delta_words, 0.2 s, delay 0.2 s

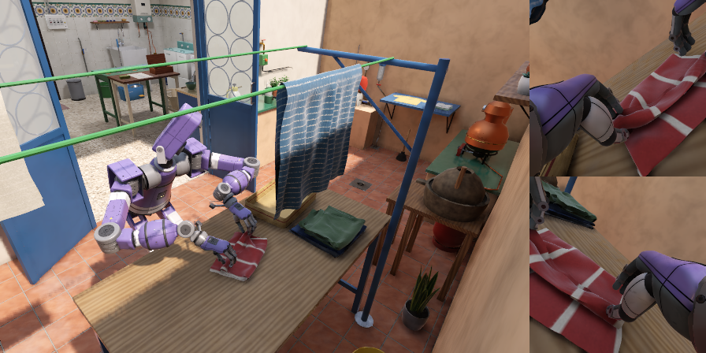R -121 951 936, 35 93 -9, 91 -36 -22, 30, tips 15 24 125, 21 69 125, 4 69 125, -12 70 122. L -54 950 1127, 29 93 -22, -74 37 57, 29, tips 15 -25 124, 21 -69 125, 4 -69 125, -12 -69 122. Base. Camera 995, 2 50 87, 100 -4 0

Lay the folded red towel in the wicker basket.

R right 1 up 21 near 1 tipaway 1 tipleft 2 open 2t500498500i500502500m500502500r500502500 L left 1 up 20 near 1 tipaway 2 tipleft 3 open 3t500503500i500498500m500498500r500498500 B500500500
